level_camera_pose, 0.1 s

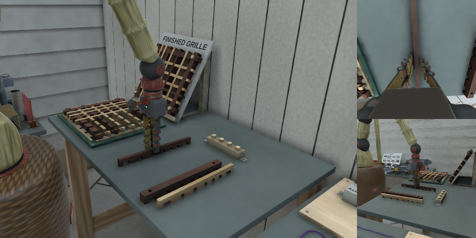R -76 495 941, 0 100 0, 59 -1 -81, 24. Base. Camera 1386, 1 39 92, 100 -2 0
R481624485500600500559499419024 B500500500

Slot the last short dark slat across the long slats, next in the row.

R481624485501600500559499419000
